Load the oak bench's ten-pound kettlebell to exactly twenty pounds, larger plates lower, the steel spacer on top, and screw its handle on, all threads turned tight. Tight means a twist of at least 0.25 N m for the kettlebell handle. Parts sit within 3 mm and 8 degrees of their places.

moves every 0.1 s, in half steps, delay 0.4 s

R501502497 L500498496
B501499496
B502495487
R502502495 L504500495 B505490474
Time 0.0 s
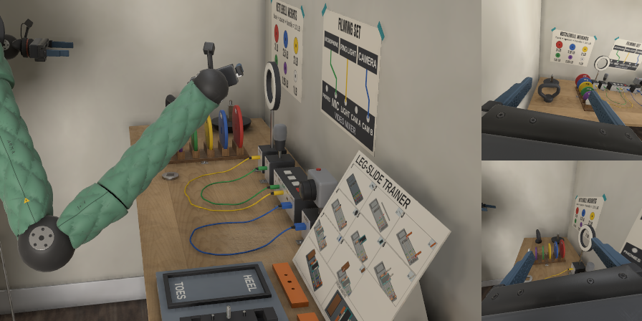C520 R485592679507507600595469496110e396657558 L352601830599507510510506401110e205667774

B507485461
B509481449
B511476439
B512473429
L498498496 B513470423
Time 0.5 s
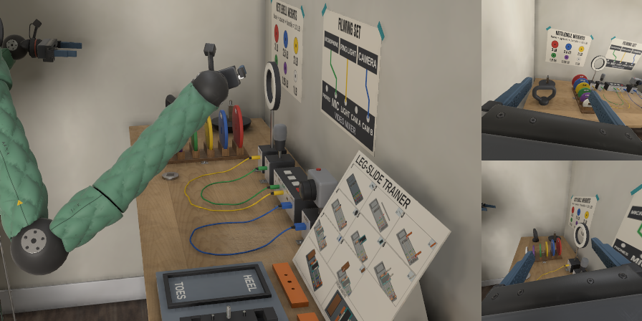C520 R489592668512507599594468491110e395657554 L363601826600507505505506400110e212667777

B513469421
B514469420
B513470422
B512471425
B511474431
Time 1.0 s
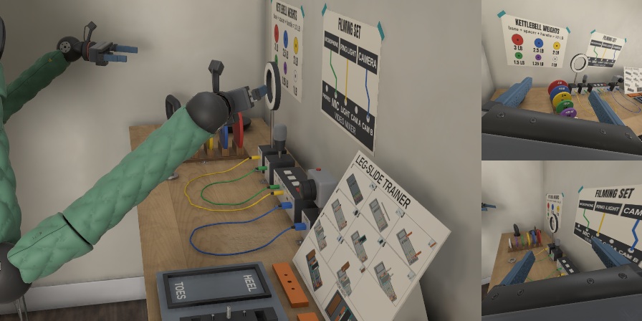C520 R500592614535507593590469469110e382657527 L416601797598507481481506402110e254667785

B510478440
B509482452
B506486465
B504491478
B501497491
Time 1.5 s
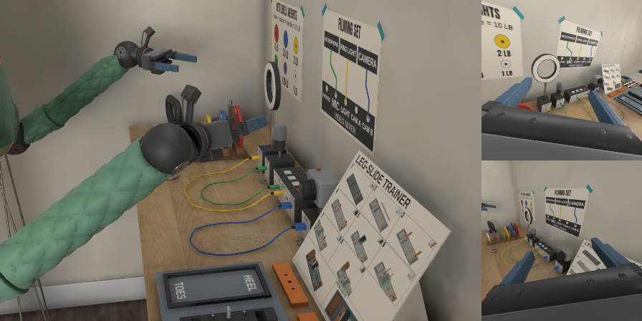C520 R497592554558507581579469447110e360657500 L463601753590507457456506410110e304667784

hold
hold
hold
hold
hold
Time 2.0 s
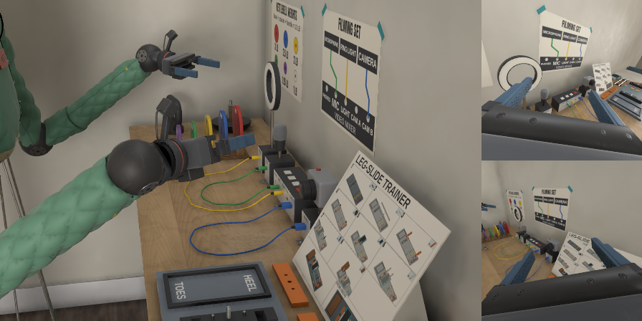C520 R493593534565507576574469440110e349657491 L477601735586507449448506415110e325667779

hold
hold
hold
L498498496
L499496494
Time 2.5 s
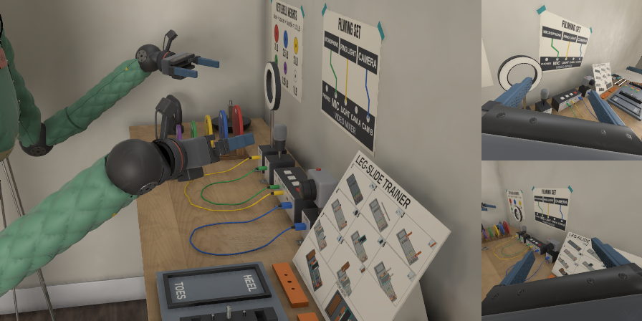C520 R493593534565507576574469440110e349657491 L476601735586507449448506415110e326667779

L501492488499502498500e511494508
L502486483496504497500e513490511
L502482478495506496500e516488514
L502476474495508496500e520486517
L504474469493510495500e522482520
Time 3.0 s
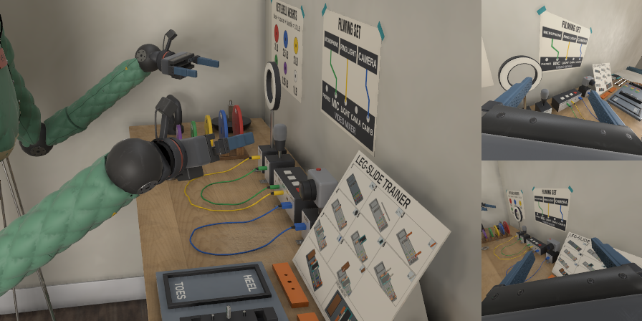C520 R492592535565507576574469440110e349657491 L476600735586507449448506415110e326667779

L506468465491510496500e526478523
L506466463490510494500e528478524
L505462461490512494500e530476527
L504460460487512493500e531472529
L505458459486514494500e532468531
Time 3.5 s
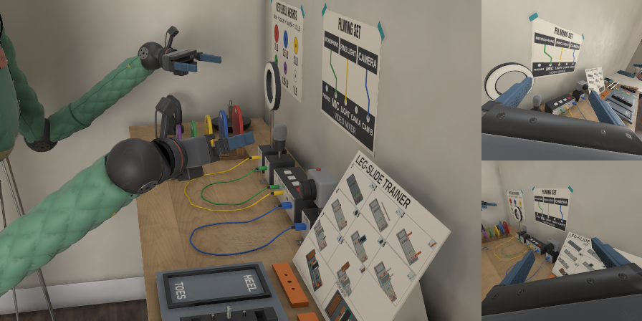C520 R492592535565507576574469440110e349657491 L478595729582501443443504418110e329664782

L504456457486514496500e535464531
L504454457485514497500e536462533
L503454458483512498500e536460533
L505456461481512499500e535460531
L505456466480512501500e534458530
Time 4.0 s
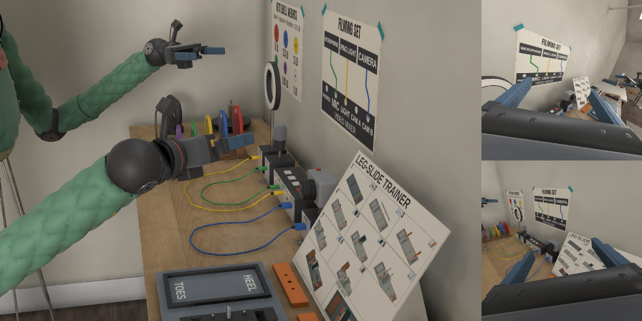C520 R492592535565507576574469440110e349657491 L479585720575490435434498424110e335657789

L508456469479512502500e535456529
L509460475480508504500e534460525
L514462479479506507500e533458523
L515466485480504508500e529460521
L519470492479502511500e526464516
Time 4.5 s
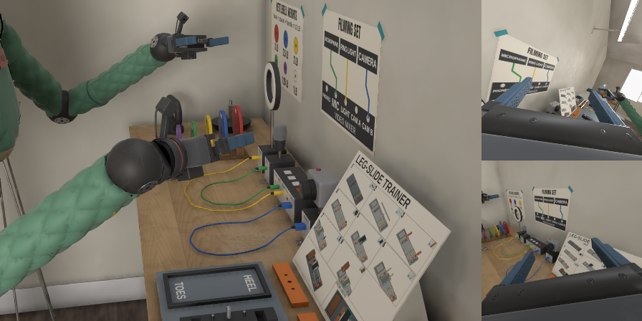C520 R492592535565507576574469440110e349657491 L481574712568478430427486433110e343644800

L522476500478500514500e524468515
L527478508479496516500e521466514
L529486516480492517500e516466514
L533492528479490520500e510464515
L535500536480486522500e507466512
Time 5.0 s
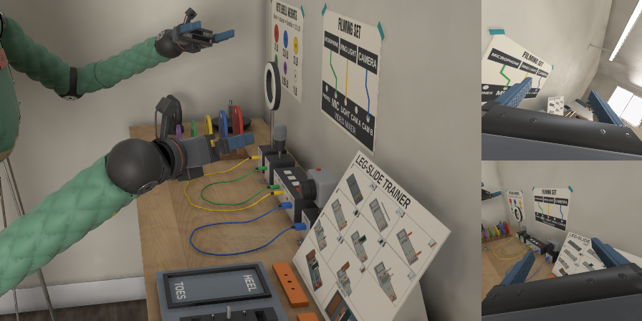C520 R492592535565507576574469440110e349657491 L485566709567470432426468441110e350626812

L538506546479482525500e503466514
L535516558480478526500
L535522570480476526500
L531528581483472527500
L528536592484470529500
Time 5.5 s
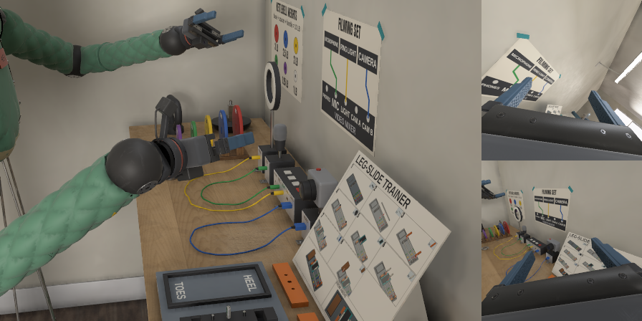C520 R492592535565507576574469440110e349657491 L494565717578471444439445443110e352608820

L521540600485468531500
L514546608485466531500
L506552614486464530500e474450516
L494556623487460532500e472448515
L484556624488460533500e471448513
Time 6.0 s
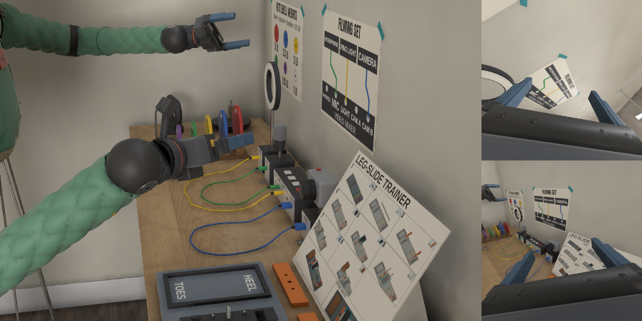C520 R492592535565507576574469440110e349657491 L503572738594485469468424443110e349591827

L473560625488460533500e470454511
L463562628488458533500e470452511
L452562623489460531500e468464508
L443562623490460532500e465466507
L433564617490460532500e471468504
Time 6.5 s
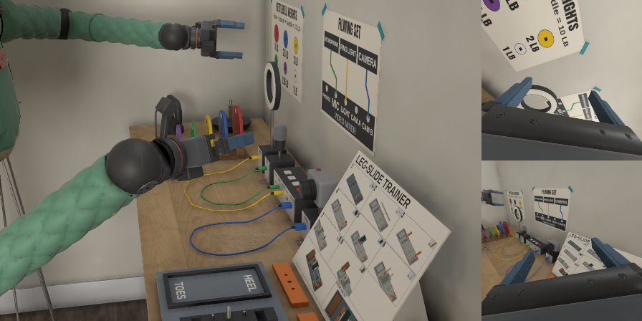C520 R492592535565507576574469440110e349657492 L503587770599510501510414449110e340577832

L425562607489460531500e471474504
L418558602487462532500e468478503
L416556589486464530500e474480502
L413552580488466529500e476484501
L411550572490468528500e480486501
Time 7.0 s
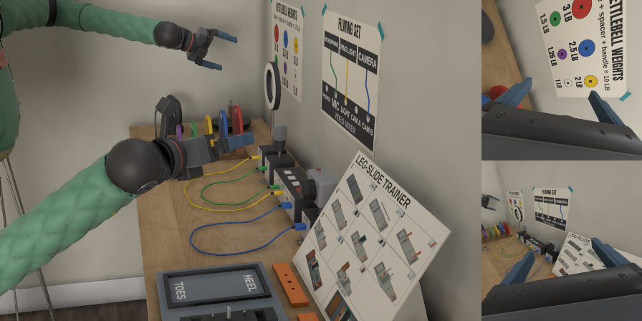C520 R492592535565507576574469440110e349657491 L490603802587538532548418468110e328565834

L411548563489470526500e480486501
L413544555489472526500e480492501
L415540545488474524500e488494502
L420538537489476522500e488496502
L424534531489478522500e492498502
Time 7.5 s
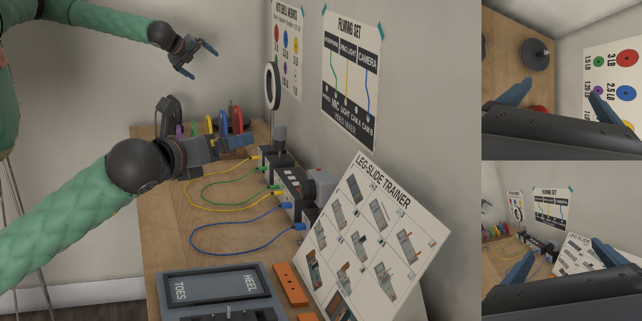C520 R492592535565507576574469440110e349657491 L468617824561561550573432494110e317559835

L431530523490482519500e496500502
L439524516490484516500e499500503
L446522513492486515500e504500503
L451518510491488514500e505500502
L458514506494490510500e508500503
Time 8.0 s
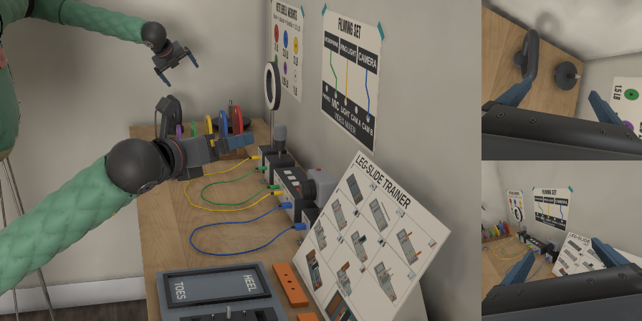C520 R492592535565507576574469440110e349657491 L448627836536577553584448517110e307557835

L466512504496492509500e513500502
L476508501497494506500e515500503
L484504499497496504500e517500502
L490502498e520500503
Le522500504
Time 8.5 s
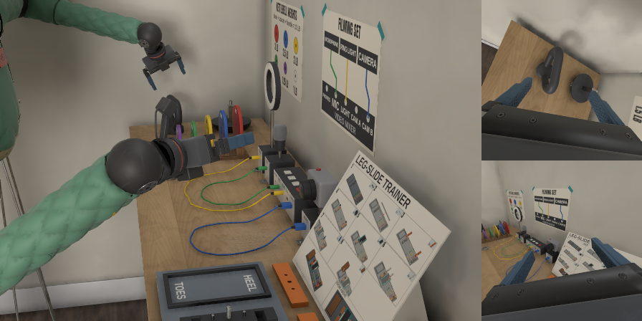C520 R492592535565507576574469440110e349657492 L436633839522583551587459529110e302557834

hold
hold
hold
hold
L499496494
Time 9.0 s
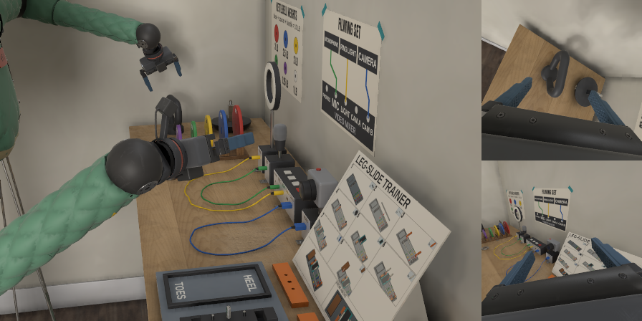C520 R492592535565507576574469440110e349657492 L433634840518585550587462532110e300557834

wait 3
L500504500498500501460
L500512504498500501460
L505526513500500500460
L507540521502500499477
L509550527
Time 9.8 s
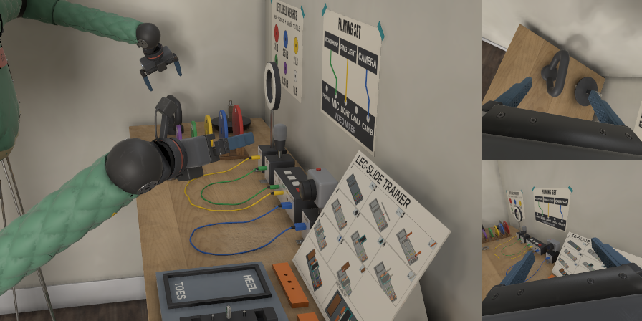C520 R492592535565507576574469440110e349657492 L433634839518585550587462532110e300557834

L511556530500500500500
L512556532
L511556533e556502507
L510550528
L509542525500500500500
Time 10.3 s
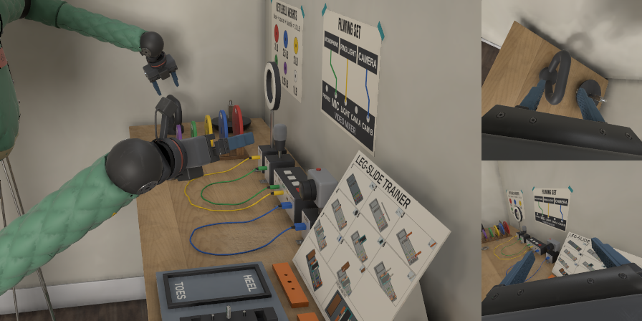C520 R492592535565507576574469440110e349657492 L435643845518585550587462532062e303558834

L504532516
L503520510500500500460
L502508504500500500460
L497502499500500500460
L498498496500500500460
